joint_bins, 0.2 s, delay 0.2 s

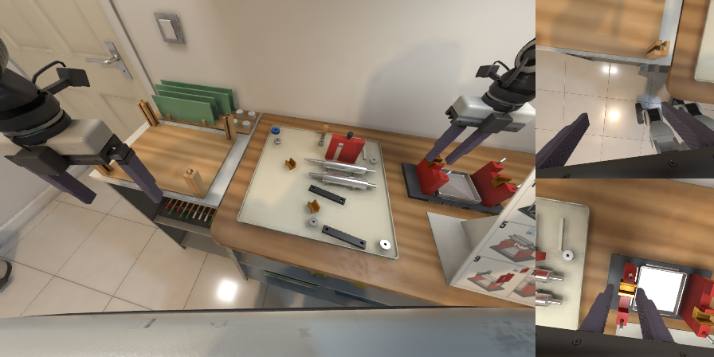R joints 109 63 -116 72 -79 83 21, 503 -496 107, 1 0 -100, -25 -97 0, 40. L joints 98 70 -84 126 101 -100 57, 350 290 169, 0 0 -100, 0 -100 0, 128. Torso joints 389. Base. Camera 145 -1 490, 61 -1 -80, -2 -100 0

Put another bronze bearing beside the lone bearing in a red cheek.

128 131 130 149 125 126 118 71 128 128 128 128 128 128 128 255 128 128 128 128
